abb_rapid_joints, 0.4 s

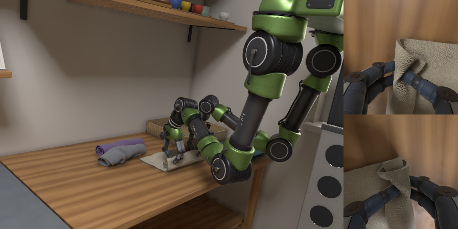R joints -21 7 110 -11 -90 -159, 483 -78 46, -21 0 -98, -98 5 21, 8, tips 0 -10 141, 12 14 146, -12 15 147. L joints -20 6 110 -11 -90 -159, 482 88 46, -21 0 -98, 98 6 -21, 5, tips 0 10 142, 12 -14 146, -12 -12 145. Torso joints 588. Base. Camera -292 1039 533, 63 -74 -23, -73 -67 13
T_ROB_R: MoveAbsJ [-21.1,6.6,109.9,-11.4,-90.4,-158.8], vmax, fine, tool0;
T_ROB_R: g_MoveTo 7.6;
T_ROB_R: Set_thumb [0.0,-10.0,141.4];
T_ROB_R: Set_index [11.5,14.2,146.2];
T_ROB_R: Set_middle [-11.5,15.2,146.6];
T_ROB_L: MoveAbsJ [-20.0,6.0,110.5,-11.3,-90.4,-159.5], vmax, fine, tool0;
T_ROB_L: g_MoveTo 5.3;
T_ROB_L: Set_thumb [0.0,9.7,141.8];
T_ROB_L: Set_index [11.5,-13.5,145.9];
T_ROB_L: Set_middle [-11.5,-11.9,145.1];
Set_torso [587.8];
Set_base [0.0,0.0,0.0];

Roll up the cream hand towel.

T_ROB_R: MoveAbsJ [-26.4,-5.7,121.0,-18.1,-80.6,-153.4], vmax, fine, tool0;
T_ROB_R: g_MoveTo 0.0;
T_ROB_R: Set_thumb [0.0,6.9,133.2];
T_ROB_R: Set_index [11.5,-3.6,137.8];
T_ROB_R: Set_middle [-11.5,-4.2,138.1];
T_ROB_L: MoveAbsJ [-25.3,-6.4,121.6,-17.9,-79.9,-153.9], vmax, fine, tool0;
T_ROB_L: g_MoveTo 0.0;
T_ROB_L: Set_thumb [0.0,-8.3,132.8];
T_ROB_L: Set_index [11.5,5.0,137.8];
T_ROB_L: Set_middle [-11.5,4.0,138.0];
Set_base [0.0,-0.1,0.0];
